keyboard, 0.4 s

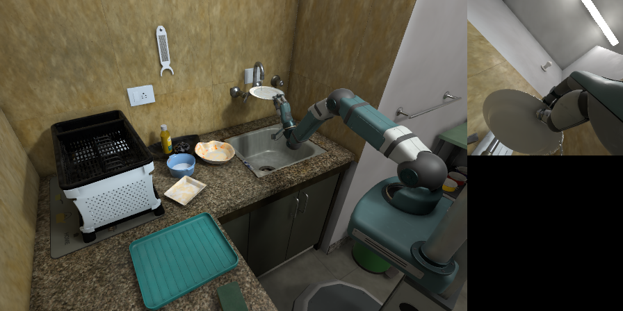R 208 499 1205, -42 -22 88, 8 -98 -20, 0, tips 16 47 121, 20 58 125, 2 57 126. Base. Camera 762, 0 57 82, 100 -1 0

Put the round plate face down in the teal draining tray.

> d4 w3 e1
